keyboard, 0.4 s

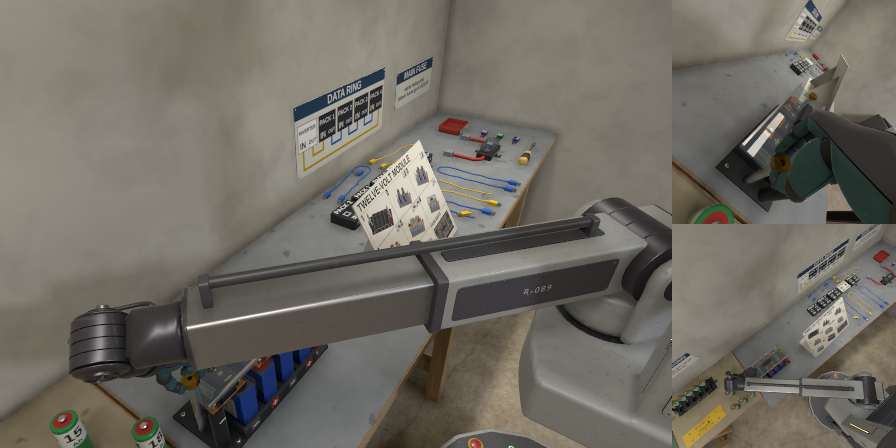R -245 611 467, 0 100 0, 46 0 89, 21, tips 14 28 122, 23 63 122, 7 65 123, -8 29 64, -17 31 57. Base. Camera 762, 0 55 83, 100 0 0

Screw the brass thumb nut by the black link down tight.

> r1 q17 z3 thumb -1 -11 2 index 0 4 1 middle 0 6 2 ring 0 0 2
